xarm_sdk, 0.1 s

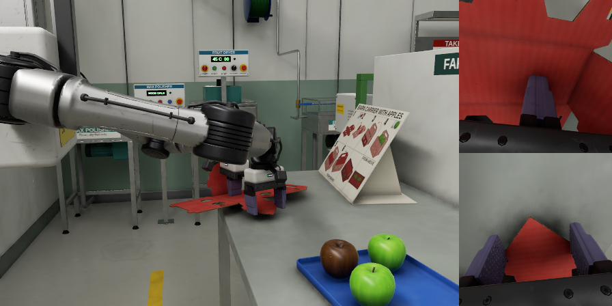R 568 -37 881, 4 -7 -100, -96 -27 -2, 78. L 529 148 875, 0 0 -100, -26 97 0, 0. Base. Camera 247 -994 1209, 22 96 -18, 97 -23 -2
right.set_servo_cartesian([568.2, -37.5, 881.3, -179.0, -4.5, -74.2])
right.set_gripper_position(705)
left.set_servo_cartesian([529.3, 148.3, 874.7, -179.9, 0.1, -165.0])
left.set_gripper_position(0)
base.move(0.0, 0.0, 0.0)

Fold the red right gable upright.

right.set_servo_cartesian([567.8, -34.6, 884.3, -179.9, -7.6, -74.1])
right.set_gripper_position(664)
left.set_servo_cartesian([528.5, 147.7, 867.7, -179.9, -0.2, -165.0])
left.set_gripper_position(15)
